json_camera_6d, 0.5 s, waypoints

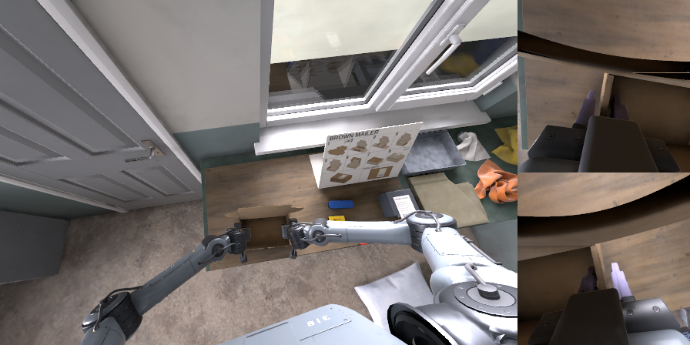R 143 245 891, 0 9 100, 100 -7 0, 29. L -83 260 884, -2 9 100, 100 -7 3, 30. Base. Head -17 69. Camera 963, 0 -36 -93
{"right": {"position": [0.143, 0.245, 0.891], "rotation": [-0.074, -0.993, 0.092, 0.997, -0.074, 0.003], "gripper": 0.029}, "left": {"position": [-0.083, 0.260, 0.884], "rotation": [-0.076, -0.993, 0.092, 0.997, -0.074, 0.025], "gripper": 0.030}, "base": [0.000, 0.000, 0.000], "head": [-0.289, 1.201]}

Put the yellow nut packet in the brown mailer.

{"right": {"position": [0.143, 0.238, 0.861], "rotation": [-0.074, -0.993, 0.092, 0.997, -0.074, 0.003], "gripper": 0.029}, "left": {"position": [-0.084, 0.254, 0.851], "rotation": [-0.075, -0.993, 0.091, 0.997, -0.073, 0.025], "gripper": 0.030}, "base": [0.000, 0.000, 0.000], "head": [-0.289, 1.201]}
